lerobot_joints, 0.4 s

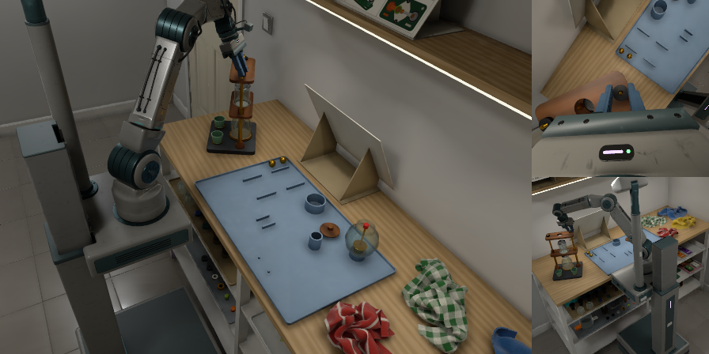R joints -28 30 19 75 -34 81 -78, 552 291 356, 27 -32 -91, -77 -64 0, 27. Torso joints 602. Base. Camera -140 -964 1024, 43 65 -63, 86 -51 7
{"j1.pos": -28.1, "j2.pos": 29.7, "j3.pos": 18.5, "j4.pos": 75.3, "j5.pos": -34.3, "j6.pos": 80.7, "j7.pos": -78.4, "grip.pos": 24, "t1.pos": 602.0, "forward.pos": 0.0, "left.pos": 0.0, "turn_left.pos": 0.0}

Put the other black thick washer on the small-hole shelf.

{"j1.pos": -28.1, "j2.pos": 29.9, "j3.pos": 18.5, "j4.pos": 75.8, "j5.pos": -34.4, "j6.pos": 80.1, "j7.pos": -78.0, "grip.pos": 19, "t1.pos": 602.0, "forward.pos": 0.0, "left.pos": 0.0, "turn_left.pos": 0.0}
